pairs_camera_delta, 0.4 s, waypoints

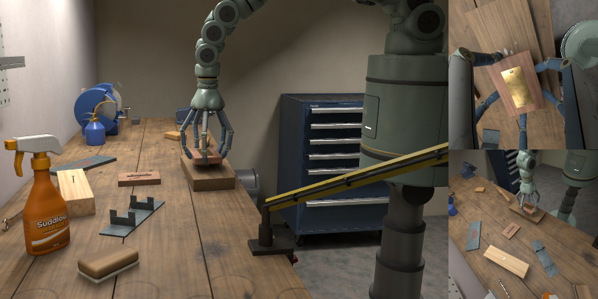R -48 15 1237, -1 97 23, 51 20 -83, 105, tips 0 -69 191, 40 -13 191, 25 35 191, -37 51 192, -49 -16 192. Camera 375, 1 -97 -23

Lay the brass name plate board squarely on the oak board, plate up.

position x=-1 y=+5 z=+23 rotation rx=+0.3 ry=-0.1 rz=+0.0 grip=-15 thumb thumb_x=+0 thumb_y=+40 thumb_z=-5 index index_x=-42 index_y=+11 index_z=-14 middle middle_x=-27 middle_y=-33 middle_z=-14 ring ring_x=+24 ring_y=-42 ring_z=-9 little little_x=+49 little_y=+16 little_z=-16
